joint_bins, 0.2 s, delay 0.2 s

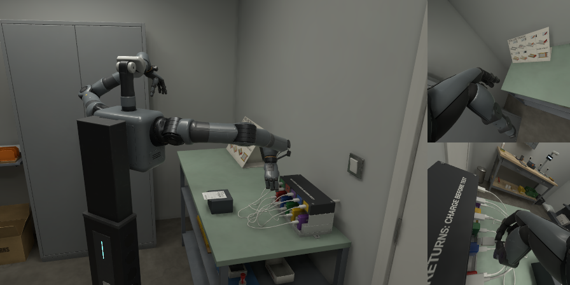R joints 43 89 -64 73 -97 97 -16, 410 -577 985, 11 -13 -99, -97 -23 -8, 0, tips 17 37 107, 24 51 109, 6 44 70, -13 41 62. L joints 76 81 -33 121 86 -97 58, 521 207 1385, 0 0 -100, -100 0 0, 96, tips 17 13 122, 29 -106 123, 6 -107 125, -18 -107 121. Torso joints 767. Base. Camera -961 -962 1668, 84 45 -30, 47 -88 1

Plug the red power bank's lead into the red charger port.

130 124 128 120 126 129 124 0 128 128 128 128 128 128 128 128 128 128 128 128 128 128 128 128 128 128 128 255 128 128 128 128 128 128 128 128 128 128 128 128 128 128 128 128
